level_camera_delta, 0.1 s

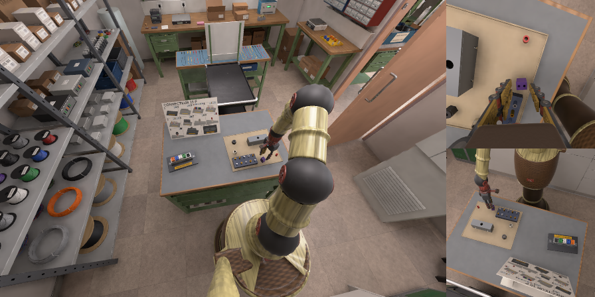R 306 942 535, -1 100 -1, 51 0 -86, 42. Base. Camera 1029, 0 85 53, 100 0 0

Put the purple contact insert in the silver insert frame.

R505509500500500499500 B500500500
